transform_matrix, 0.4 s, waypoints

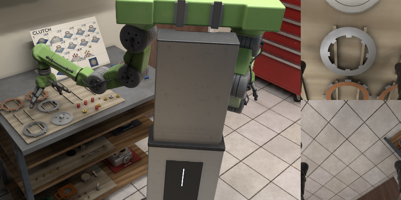R 349 -296 86, 0 0 -100, 0 100 0, 126, tips 18 -74 147, 18 74 147, -18 74 147, -18 -74 147. L 239 648 65, 0 0 -100, -73 69 0, 126, tips 18 98 131, 18 -104 128, -18 -75 146, -18 76 146. Base. Camera -1082 102 976, 83 3 -55, 6 -100 3
right matrix: -1.000 0.000 -0.001 0.349 0.000 1.000 0.000 -0.296 0.001 0.000 -1.000 0.086; gripper: 0.126; thumb: 0.018 -0.074 0.147; index: 0.018 0.074 0.147; middle: -0.018 0.074 0.147; ring: -0.018 -0.074 0.147
left matrix: -0.689 -0.725 -0.002 0.239 -0.725 0.689 -0.001 0.648 0.002 0.001 -1.000 0.065; gripper: 0.126; thumb: 0.018 0.098 0.131; index: 0.018 -0.104 0.128; middle: -0.018 -0.075 0.146; ring: -0.018 0.076 0.146
base: 0.000 0.000 0.000

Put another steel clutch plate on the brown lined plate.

right matrix: -1.000 0.000 -0.002 0.349 0.000 1.000 0.001 -0.296 0.002 0.001 -1.000 0.086
left matrix: -0.688 -0.725 -0.003 0.241 -0.725 0.688 0.001 0.647 0.002 0.003 -1.000 0.062; index: 0.018 -0.105 0.126; ring: -0.018 0.075 0.146
base: 0.000 0.000 -0.001
